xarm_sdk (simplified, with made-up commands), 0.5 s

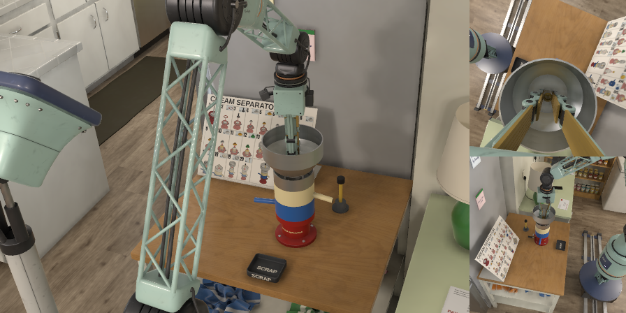R 638 -347 1039, 0 0 -100, 97 -24 0, 23. Base. Camera -825 -172 1992, 84 0 -54, -6 -100 -8
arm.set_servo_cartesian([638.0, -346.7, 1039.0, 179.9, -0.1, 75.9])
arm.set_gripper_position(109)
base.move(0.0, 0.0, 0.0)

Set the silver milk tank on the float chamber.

arm.set_servo_cartesian([637.9, -346.7, 1024.8, 180.0, -0.1, 75.9])
arm.set_gripper_position(66)
base.move(0.0, 0.1, 0.0)
